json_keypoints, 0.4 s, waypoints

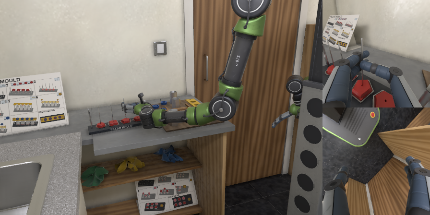R 179 -159 824, 26 16 -95, 72 62 30, 126, tips 0 -75 146, 12 74 147, -12 74 147. L 628 507 964, 93 37 1, 37 -93 0, 0, tips 0 -22 124, 12 -24 149, -12 -23 148. Base. Camera -605 881 1384, 86 -39 -33, -43 -90 -6
{"right": {"points": [147.8, -178.6, 938.5, 126.5, -204.5, 802.1, 232.2, -114.0, 846.6], "thumb": [0.0, -74.9, 145.6], "index": [11.5, 73.7, 146.7], "middle": [-11.5, 73.7, 146.7]}, "left": {"points": [516.5, 463.1, 962.2, 631.7, 498.1, 963.9, 624.3, 516.7, 963.8], "thumb": [0.0, -22.3, 123.5], "index": [11.5, -24.1, 148.7], "middle": [-11.5, -23.2, 148.5]}, "base": [0.0, 0.0, 0.000]}

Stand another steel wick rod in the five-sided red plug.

{"right": {"points": [147.9, -179.1, 938.4, 126.7, -204.9, 801.9, 232.3, -114.4, 846.6], "thumb": [0.0, -74.8, 145.6], "index": [11.5, 73.6, 146.8], "middle": [-11.5, 73.6, 146.8]}, "left": {"points": [517.2, 465.4, 958.8, 632.6, 499.8, 959.8, 625.2, 518.6, 959.8], "thumb": [0.0, -24.1, 122.5], "index": [11.5, -18.6, 147.5], "middle": [-11.5, -17.8, 147.3]}, "base": [-0.3, 0.9, 0.000]}
